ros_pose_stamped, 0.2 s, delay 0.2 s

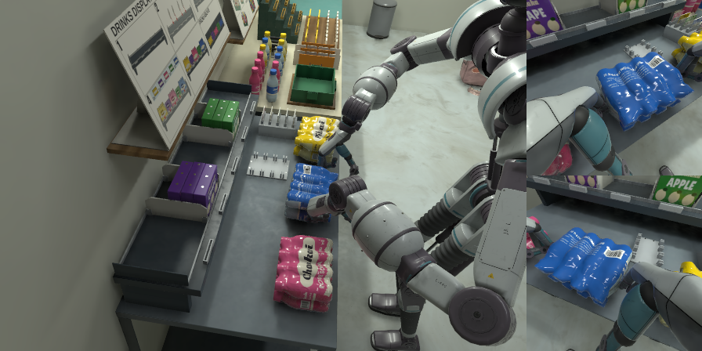R 409 -110 65, -35 34 -87, 93 4 -36, 85, tips 21 -13 152, 17 130 152, 8 55 93. L 427 127 66, -40 -28 -87, -92 18 36, 86, tips 22 14 152, 17 -131 151, 8 -54 93. Base. Camera 562 1095 1089, 8 -74 -67, -99 -15 5
right_pose: {position: {x: 0.4094, y: -0.1100, z: 0.0650}, orientation: {x: -0.693, y: -0.675, z: 0.005, w: 0.254}}
right_gripper: {position: 0.0852}
right_thumb: {thumb_x: 0.0213, thumb_y: -0.0134, thumb_z: 0.1516}
right_index: {index_x: 0.0170, index_y: 0.1297, index_z: 0.1519}
right_middle: {middle_x: 0.0084, middle_y: 0.0546, middle_z: 0.0928}
left_pose: {position: {x: 0.4271, y: 0.1272, z: 0.0657}, orientation: {x: 0.640, y: -0.726, z: -0.027, w: 0.249}}
left_gripper: {position: 0.0861}
left_thumb: {thumb_x: 0.0215, thumb_y: 0.0136, thumb_z: 0.1515}
left_index: {index_x: 0.0169, index_y: -0.1315, index_z: 0.1512}
left_middle: {middle_x: 0.0084, middle_y: -0.0545, middle_z: 0.0929}
base: {forward: 0.0000, left: 0.0000, turn_left: 0.000}

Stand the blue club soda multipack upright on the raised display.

right_pose: {position: {x: 0.4148, y: -0.0765, z: 0.1035}, orientation: {x: -0.665, y: -0.698, z: -0.004, w: 0.265}}
right_gripper: {position: 0.0858}
right_thumb: {thumb_x: 0.0219, thumb_y: -0.0133, thumb_z: 0.1516}
right_index: {index_x: 0.0265, index_y: 0.1308, index_z: 0.1527}
right_middle: {middle_x: 0.0080, middle_y: 0.0545, middle_z: 0.0928}
left_pose: {position: {x: 0.4300, y: 0.1328, z: 0.1046}, orientation: {x: 0.611, y: -0.747, z: -0.019, w: 0.261}}
left_gripper: {position: 0.0825}
left_thumb: {thumb_x: 0.0215, thumb_y: 0.0137, thumb_z: 0.1515}
left_index: {index_x: 0.0272, index_y: -0.1276, index_z: 0.1537}
left_middle: {middle_x: 0.0084, middle_y: -0.0545, middle_z: 0.0928}
base: {forward: 0.0002, left: 0.0000, turn_left: 0.001}
